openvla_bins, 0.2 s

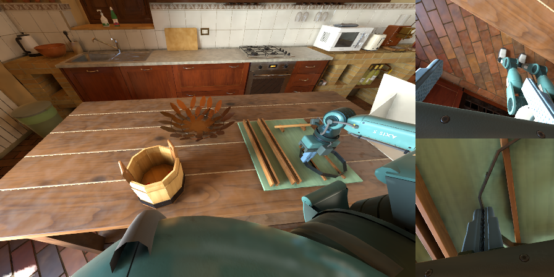R 411 85 582, 0 71 70, 100 -6 7, 3. L -513 54 131, 0 71 70, 93 -25 26, 110. Base. Head -21 45. Camera 509, 0 -71 -70

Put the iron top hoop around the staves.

128 124 125 128 128 128 0 128 128 128 128 128 128 255 128 128 128 128 128
